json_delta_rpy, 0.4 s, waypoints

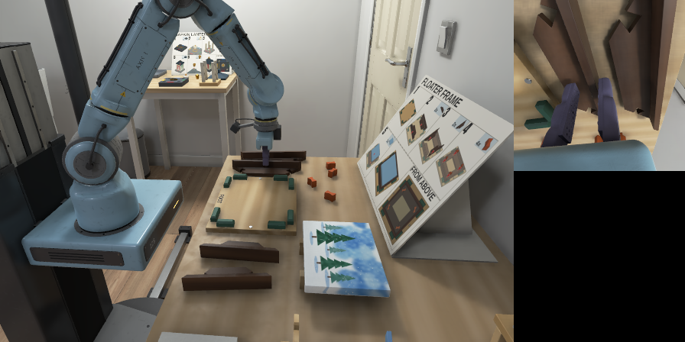R 444 223 839, 0 0 -100, -1 100 0, 23. Camera 525 -696 1249, -11 89 -44, 99 11 -3

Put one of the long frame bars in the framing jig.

{"arm": {"position": {"x": 0.8, "y": -2.8, "z": -11.0}, "rotation": {"roll": 0.0, "pitch": -0.1, "yaw": -0.1}, "grip": 0.01}}
